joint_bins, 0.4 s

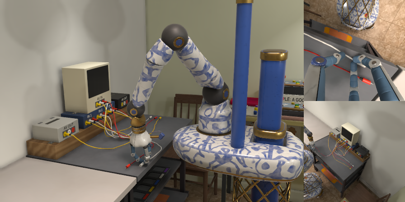R joints -67 39 -33 129 30 28 -69, 328 168 15, -3 -18 -98, 18 97 -18, 17, tips 0 -34 147, 8 0 145, -7 2 145. Torso joints 542. Base. Camera -210 1329 608, 38 -89 -25, -92 -39 -2

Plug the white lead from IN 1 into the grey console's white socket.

128 128 128 128 128 128 128 3 128 128 128 129 129 128 128 128 128 128 128 128 128
